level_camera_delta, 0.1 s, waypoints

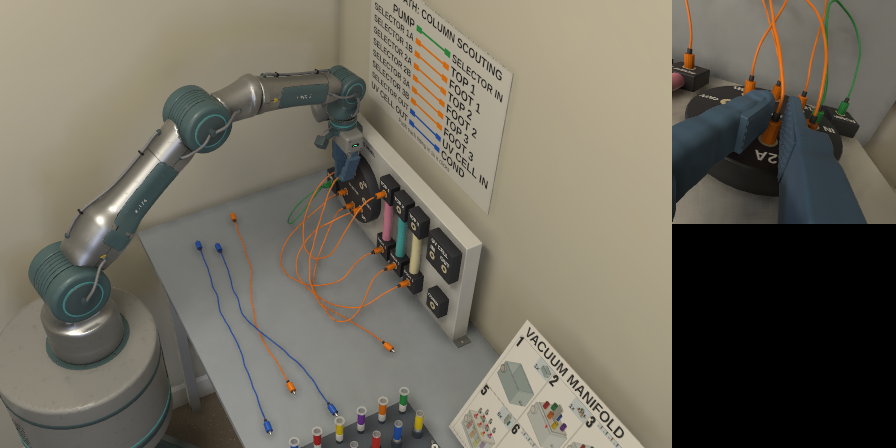R 16 1245 1504, -1 100 -1, -47 0 88, 11. Base. Camera 1451, 0 69 73, 100 0 0

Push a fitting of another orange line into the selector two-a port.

R500500500501500499508 B500501500
